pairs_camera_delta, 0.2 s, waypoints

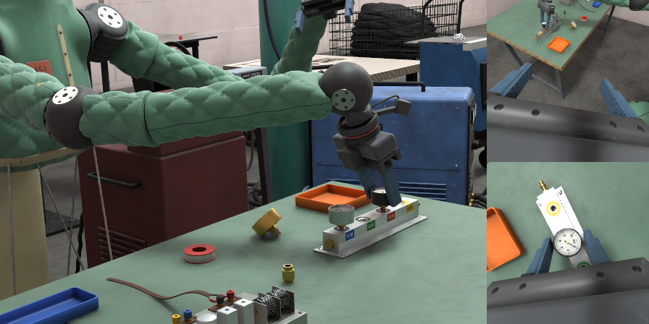R 240 56 1400, 36 84 41, 53 18 -83, 50. L 189 -332 1928, -15 69 -71, -92 17 35, 110. Camera 1316, -4 -97 -24

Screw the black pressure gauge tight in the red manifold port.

R: position x=-1 y=+0 z=+0 rotation rx=-0.5 ry=-10.7 rz=-2.5 | L: position x=+0 y=+0 z=+0 rotation rx=+0.0 ry=+0.0 rz=-0.1
